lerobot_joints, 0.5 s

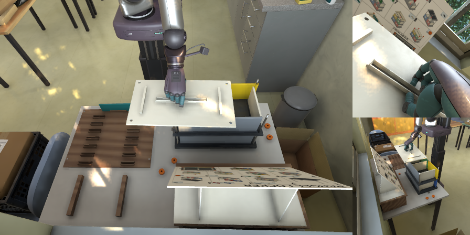R joints -37 39 -3 130 44 -27 -11, 412 180 299, 0 0 -100, 100 1 0, 6, tips 18 32 107, 18 60 109, 6 45 63, -10 42 56, -22 42 51. Torso joints 929. Base. Camera 920 216 917, -57 -7 -82, -3 100 -6
{"j1.pos": -37.3, "j2.pos": 39.1, "j3.pos": -2.9, "j4.pos": 129.9, "j5.pos": 43.9, "j6.pos": -27.3, "j7.pos": -10.6, "grip.pos": 6, "thumb_x.pos": 18.0, "thumb_y.pos": 31.9, "thumb_z.pos": 107.2, "index_x.pos": 18.2, "index_y.pos": 60.2, "index_z.pos": 109.0, "middle_x.pos": 6.3, "middle_y.pos": 45.4, "middle_z.pos": 62.7, "ring_x.pos": -9.8, "ring_y.pos": 42.4, "ring_z.pos": 55.9, "little_x.pos": -21.6, "little_y.pos": 41.7, "little_z.pos": 50.9, "t1.pos": 929.1, "forward.pos": 0.0, "left.pos": 0.0, "turn_left.pos": 0.0}

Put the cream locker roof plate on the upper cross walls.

{"j1.pos": -56.5, "j2.pos": 41.3, "j3.pos": -3.5, "j4.pos": 122.2, "j5.pos": 76.3, "j6.pos": -27.5, "j7.pos": -26.3, "grip.pos": 0, "thumb_x.pos": 19.5, "thumb_y.pos": 52.9, "thumb_z.pos": 94.2, "index_x.pos": 22.9, "index_y.pos": 38.3, "index_z.pos": 92.9, "middle_x.pos": 6.3, "middle_y.pos": 45.5, "middle_z.pos": 62.7, "ring_x.pos": -9.9, "ring_y.pos": 42.3, "ring_z.pos": 56.0, "little_x.pos": -21.1, "little_y.pos": 41.2, "little_z.pos": 51.2, "t1.pos": 929.6, "forward.pos": -0.2, "left.pos": 0.3, "turn_left.pos": 0.0}
